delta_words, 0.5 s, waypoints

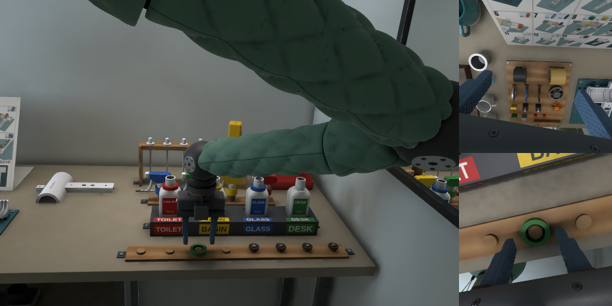R -40 536 818, 0 100 0, 99 0 12, 54. L -959 276 1049, 0 100 0, 100 0 -8, 110. Base. Camera 1383, 2 35 94, 100 -7 0

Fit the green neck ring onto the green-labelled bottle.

R left 1 down 24 L right 0 tipaway 0 B500500500
